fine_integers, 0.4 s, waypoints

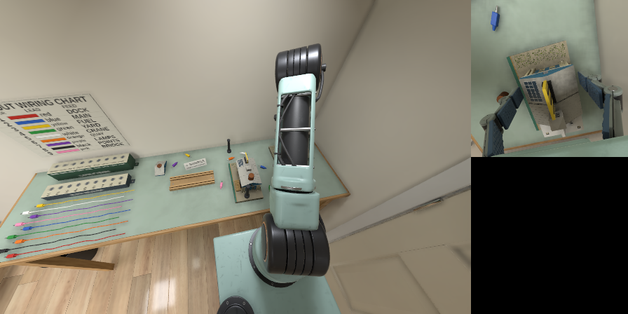R 535 -275 98, -1 0 -100, 100 -1 -1, 106. Base. Head -11 52. Camera -6 120 741, 60 -12 -79, -20 -98 0
53493,-27518,9761,-22270,-22112,81,10564,0,0,0,-2000,9073

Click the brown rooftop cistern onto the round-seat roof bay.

53440,-27528,14353,-22272,-22114,85,10567,-16,-3,-1,-1995,9073
